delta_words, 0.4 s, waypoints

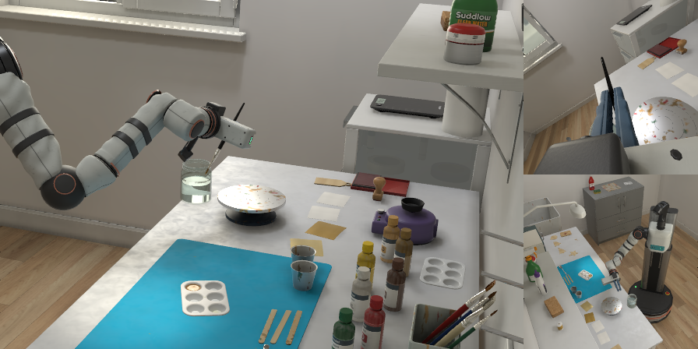R -47 481 1640, 41 27 87, 87 19 -46, 7. Camera 694, 2 34 94, 100 -5 0

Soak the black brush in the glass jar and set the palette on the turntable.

R left 54 up 21 away 79 tipaway 8 ccw 10 tipright 12 close 6
